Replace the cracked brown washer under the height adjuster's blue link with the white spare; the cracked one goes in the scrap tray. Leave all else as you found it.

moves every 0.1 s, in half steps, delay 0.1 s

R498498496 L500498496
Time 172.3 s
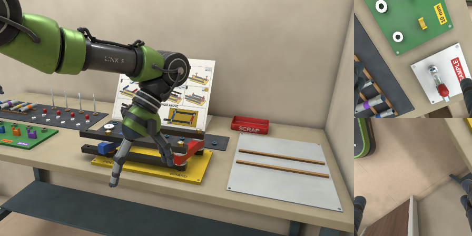C523 R483592394500600500576500566126t500425646i512574647m488574647e430506358 L306592528500600500425500434126t500575645i512426647m488426647e307520455

R498492496e506486504 L500492498
R498478496e504474504 L498478498e502476504
R498458496e502460502 L498458498e502460504
R496444496e500450500 L498442498e502450502
R496438496e504440502 L498436496e502444502
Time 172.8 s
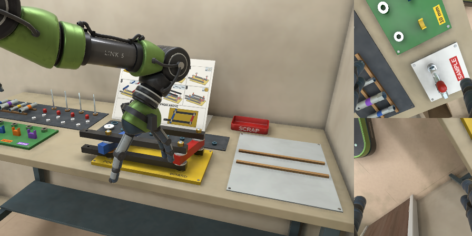C523 R483588394500600500576500566126t500425646i512574647m488574647e430504358 L306588529500600500424500434126t500575645i512426647m488426647e307518455

R496442496e504438504 L500442496e502442504
R498456496e510438507 L500456496e502446506
Re510456507 Le502464506
hold
hold
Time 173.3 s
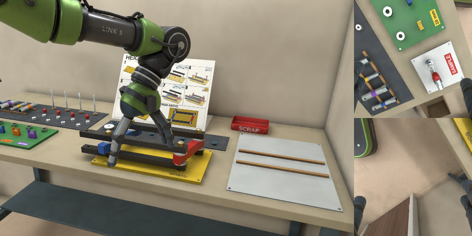C523 R483579394500600500576500566126t500425646i512574647m488574647e430493358 L306579528500600500425500434126t500575645i512426647m488426647e307508456

hold
hold
hold
hold
hold
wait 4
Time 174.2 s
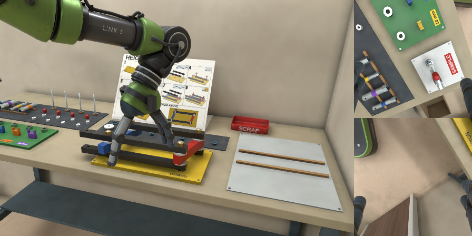C523 R483579394500600500576500566126t500425646i512574647m488574647e430493358 L306579528500600500424500434126t500575645i512426647m488426647e307507455

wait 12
R494500498500508500500t500506500i500494500m500494500 L509502489500514500500t500493500i500507500m500507500
R492502499500516500500t500512500i500488500m500488500 L521506481500528498500t500488500i500512500m500512500
R490504499500526498500t500511500i500489500m500489500 L536510468500548498500t500488500i500511500m500511500
R488506499500534498500t500511499i500490499m500490499 L551512459500560498500t500489500i500511500m500511500
R484508501502542498500t500511499i500489499m500489499 L564514450500570496500t500489500i500511500m500511500
R482508503502548498500t500511500i500489500m500489500 L576514441500576496500t500489500i500511500m500511500
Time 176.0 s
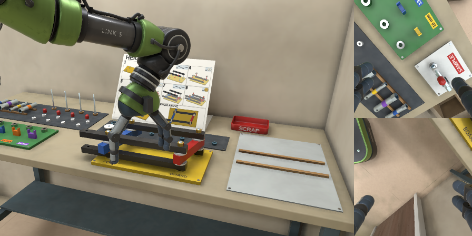C523 R482580395501600499583500556106t500438646i512560647m488560647e430494357 L311581525501600500412501453105t500561646i512439647m488439647e309512449

R480510505500550498500t500512500i500488500m500488500 L589514430500574496500t500489500i500511500m500511500
R477508506500552498500t500513496i500487496m500487496 L600510423500570498500t500489498i500511498m500511498
R473508508500552498500t500512492i500488492m500488492 L604508419500562498500t500489493i500511493m500511493
R469508512502552498500t500513485i500487485m500487485 L608504417500554498500t500488488i500512488m500512488
R463506513502552498500t500512488i500489488m500489488 L608502417500546496500t500488486i500512486m500512486
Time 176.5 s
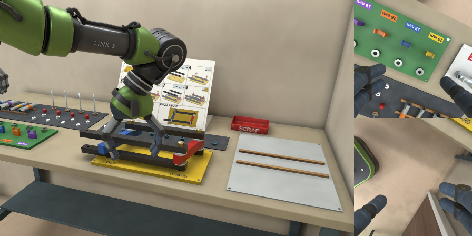C523 R478582396502600499597498523066t500458642i512541643m488541643e426499353 L330584512502600498400502501069t500544644i512458644m488458644e313520432

R459506515502552498500t500511492i500489492m500489492 L610500418500540496500t500489490i500511490m500511490
R455504517500552498500t500511497i500490497m500490497 L610500416500538496500t500489495i500510495m500510495
R451502519500554498500t500503498i500498499m500498499 L610498416500538498500t500497500i500502500m500502500
R446500522500554498500t500504498i500497499m500497499 L608500415500538498500t500497498i500503499m500503499
R444500522502554498500t500501500i500499500m500499500 L610498418500538498500t500496500i500504500m500504500
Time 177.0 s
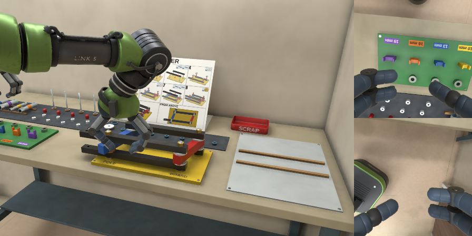C523 R470584400503600498599496486034t500474630i512525631m488525631e417508348 L353584495503600498405504531037t500527630i512473631m488473631e316523421

R442500524502552498500t500503500i500497500m500497500 L608500417498538496500t500497499i500502499m500502499
R438500526502552498500t500505499i500497499m500497499 L610498418498538496500t500496498i500503499m500503499
R438498526500552498500t500501500i500499500m500499500 L610498418498538496500t500499500i500501500m500501500
R438498528500552498500t500502500i500498500m500498500 L610500418498538498500t500497499i500502499m500502499
R440498526500550498500t500500501i500500501m500500501 L608500417498538498500t500500501i500501500m500501500
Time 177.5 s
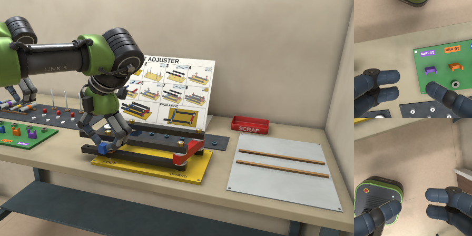C523 R458584405504600497587495451028t500478628i512523630m488523630e405516343 L376584478504600497417505556030t500524629i512477630m488477630e321523416

R442498524500548498500t500502500i500498500m500498500 L608498419498538498500t500498499i500502499m500502499
R450498521500542498500t500499500i500499500m500499500 L602498423498536496500t500500501i500500501m500500501
R457498517500536498500t500499500 L593498428498532496500t500497499i500501500m500501500
R467500514500528498500 L574498441498526498500t500501501i500500501m500500501
R475500510502520498500 L555498456500518498500
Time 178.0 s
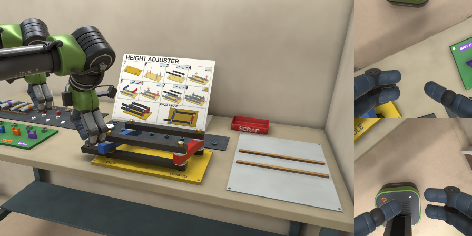C523 R448584410504600495566493425027t500478629i512522630m488522630e395521339 L398584462504600495434506575027t500522629i512478630m488478630e329521413

R484500505502512500500 L534498474500512498500
hold
R496498502500502500500
hold
R498498500
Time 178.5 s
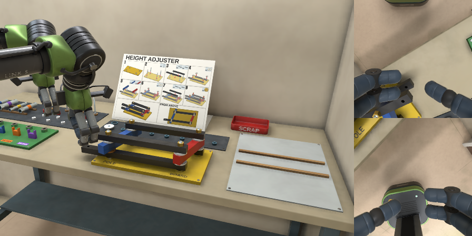C523 R444584411504600495559494419027t500477629i512522630m488522630e393522337 L405584457504600495442506581028t500523630i512478631m488478631e333519413

hold
hold
R498498498
R496496496 L496498498
hold
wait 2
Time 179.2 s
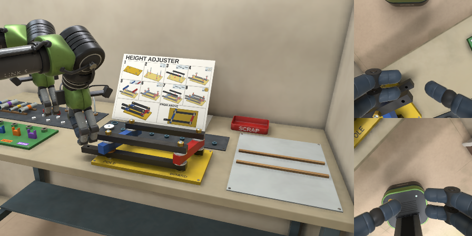C523 R444583411504600495559493419027t500477629i512522630m488522630e392522337 L405584457504600495442507581028t500523630i512478631m488478631e333519412

hold
B501498501
B503493505
B506485511
B510477517
B513469522
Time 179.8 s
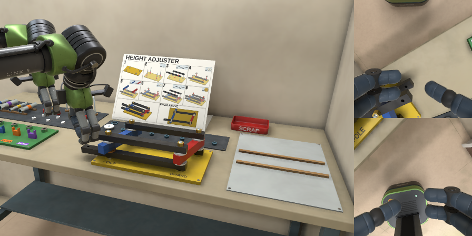C523 R445583412504600494560493420027t500477629i512522630m488522630e396522337 L405584457505600495440507580028t500523630i512478631m488478631e335519411

L504498494 B516462527
B519456531
B522451535
B524447539
B526443542
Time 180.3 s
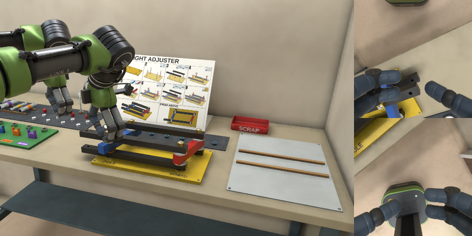C523 R459583415505600495568493427027t500477629i512522630m488522630e417522336 L415584455505600495432507573028t500523630i512478631m488478631e349519403

B527440544
B528437545
B529436546
B529437546
B528438545
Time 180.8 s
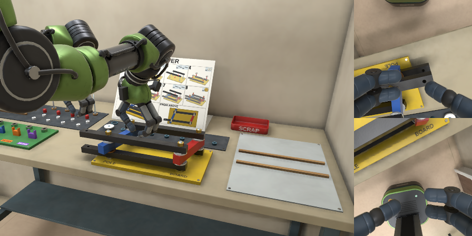C523 R479583424505600496580493440027t500477629i512522630m488522630e451522338 L429584456506600496421507561028t500523630i512478631m488478631e372520393

B527440544
B526442542
R496498500 B524446539
B522451536
B519457532
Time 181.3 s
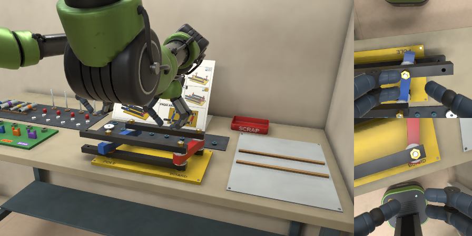C523 R496584434506600497588493452027t500477629i512522630m488522630e483522346 L441584458506600497413507548028t500523630i512478631m488478631e396520387

B516463527
B513470522
B510477516
B506485511
B503493505
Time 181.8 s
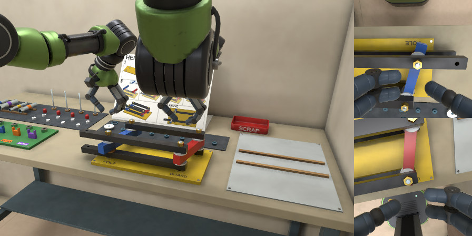C523 R506584443506600497592493462027t500477629i512522630m488522630e501522353 L449584461506600498408507539028t500523630i512478631m488478631e411520386

hold
hold
hold
hold
hold
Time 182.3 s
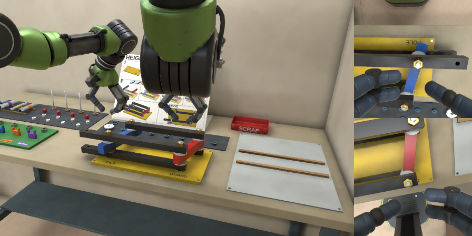C523 R507583444506600498593493463027t500477629i512522630m488522630e502522354 L449584462506600498407507537028t500523630i512478631m488478631e412520386

R502506498500516500500 L500504498500516500500
R498512498500534500500 L498512498500532500500
R494522498500554500500 L494520498500554500500
R492528497500570500500 L492526497500572500500
R494532498500584500500 L492532497500584500500
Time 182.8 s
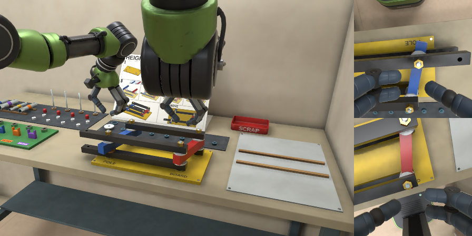C523 R507585444506600496586493449027t500477629i512522630m488522630e502522352 L450586462506600497414507551028t500523630i512478631m488478631e411520384

R496536500502590498500 L494534498500590500500
R496542500502588498500 L496540498500586500500
R496544500502578498500 L496542500502578500500
R496542498502562500500 L496540500502562498500
R496534498502546500500 L498534498502546498500
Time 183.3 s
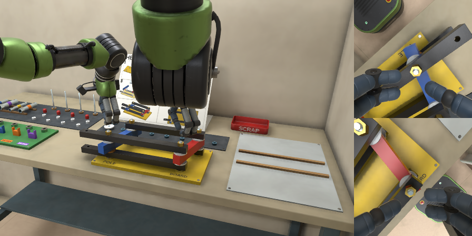C523 R506593444503600493542492410027t500477629i512522630m488522630e500524347 L448593462502600493457508590028t500523630i512478631m488478631e406523379

R498522498502528500500 L498522498502528498500
hold
hold
L500500498500500500500
hold
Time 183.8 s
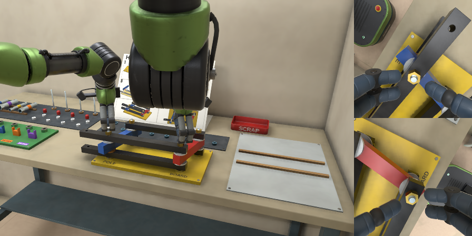C523 R506598444501600493523493403027t500477629i512522630m488522630e499524346 L448598462502600493478507597028t500523630i512478631m488478631e405524377

hold
R496506500 L498508498
R496514498 L496516498
R496518498 L496520498
R498518498t500503500i500496500m500496500 L496520498t500496500i500504500m500504500
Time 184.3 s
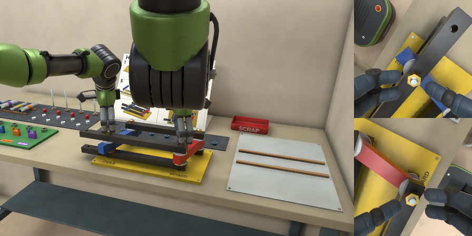C523 R506600444501600493523493403027t500477629i512522630m488522630e499524347 L448600462502600493477507597028t500523630i512478631m488478631e405523378

R498512500t500504500i500495500m500495500 L498514498t500495500i500505500m500505500
Rt500504500 Lt500495500i500505500m500505500
Rt500504500i500495500m500495500 Lt500495500i500505500m500505500
Rt500504500i500495500m500495500 Lt500495500i500505500m500505500
Rt500504500i500495500m500495500 Lt500495500i500505500m500505500
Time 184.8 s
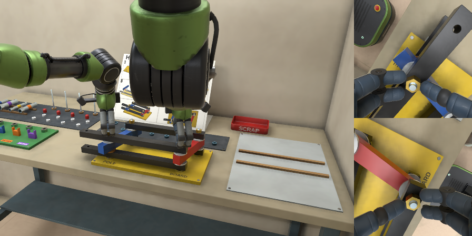C523 R505602444501600493523493403018t500482629i512517630m488517630e499524347 L448602462501600493477507597017t500517630i512483631m488483631e405523378

Rt500504500i500495500m500495500 Lt500501500i500505500m500505500
Rt500499500i500495500m500495500 Lt500501500i500505500m500505500
Ri500495500m500495500 Li500501500m500505500
Rt500499500i500495500m500495500 Lt500497499i500501499m500501499
Ri500495500m500495500 Lt500493496i500503498m500502498
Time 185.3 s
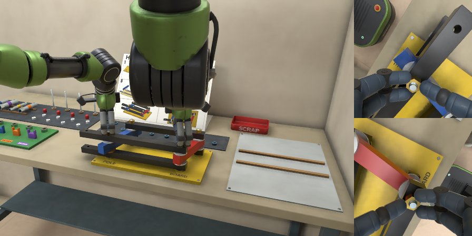C523 R505602444501600493523493403010t500483629i512510631m488510631e499524347 L448602461501600493477507597010t500517630i512489631m488490631e405523378

Ri500499499m500499499 Lt500489494i500506497m500504497
Rt500504498i500497498m500497498 Lt500491495i500505497
Rt500508495i500494496m500494496 Li500506497m500505497
R500500500500498500500t500510494i500492495m500492495 L500498498500498500500t500491495
R500500500500488500500 L500498498500488500500
R500500500500474500500t500507497 L500498498500474500500i500507496m500506496
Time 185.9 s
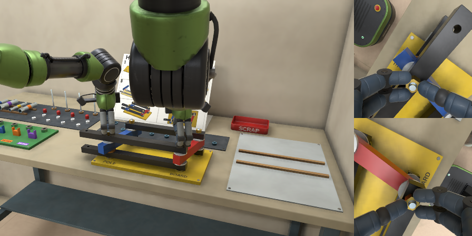C523 R505602444501600493523493403007t500485628i512509631m488509631e499524347 L448602462502600493477507597007t500514629i512489630m488490630e405523378

R500500500500446500500 L498498498500448500500
R498500500500418500500t500507496i500491495 L498498498500422500500
R498500500500400500500t500508496 L500498498502404500500
R498500500500392500500 L500498498502396502500
R498500500500388502500 L500498500502392502500
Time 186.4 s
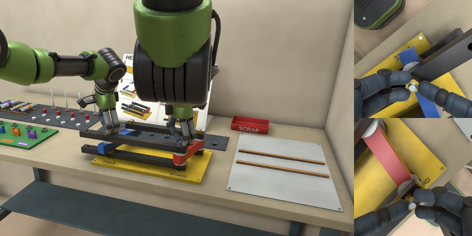C523 R505602444505600494559492419006t500486627i512509631m488509631e500523350 L448602461505600494442508581007t500514629i512489630m488490630e408522382

R498500498500388502500 L498498500500392502500
R498500498500388502500 L498498500500392502500
R498500498500388502500 L498498500500392502500
R498500498500388502500 L498498498500392502500
R498500498498388502500 L498498498500392500500
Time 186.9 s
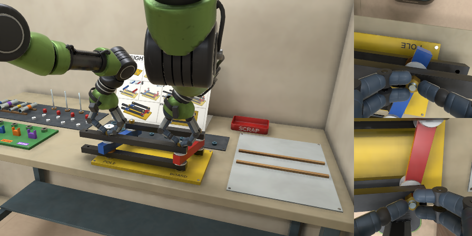C523 R506602444508600499598492484006t500486627i512509631m488509631e503519360 L448602462507600499402507518007t500514629i512489630m488490630e415517391

R498500498498388502500 L498498498498392500500
R498500496498388502500 L498498498498392500500
R498500496498388500500 L498498498498392502500
R498500496496388500500 L498498498498394502500
R498500496496388500500 L498498498498394502500
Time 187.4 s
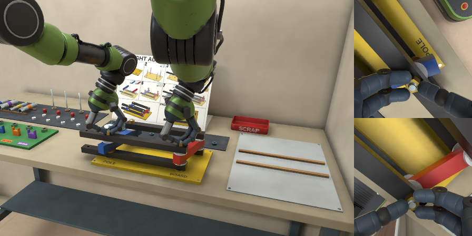C523 R506602445506600505580492559006t500486627i512509631m488509631e504514372 L448602462507600504417508445007t500514629i512489630m488490630e418511401

R498500496496388500500 L498498498500392500500
R498500496498388500500 L498500498500392500500
R498500494498388500500 L498500498500392500500
R498500494498388498500t500507498m500491495 L498500498498392500500
R500500496498388498500 L498500498498392500500
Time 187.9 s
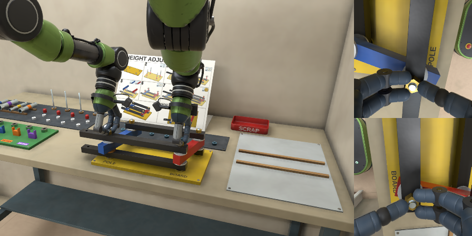C523 R505602445501600508515492599006t500486627i512509631m488509631e501509379 L448602462501600508478508403007t500514629i512489630m488490630e415510404

R500500496498388498500 L500500498498392500500
R500502496498388498500 L500500498500392500500
R500502496500388498500 L498500498500392498500
R500502496500388498500 L498500498500392498500
R500502496500386498500 L500500498500392498500
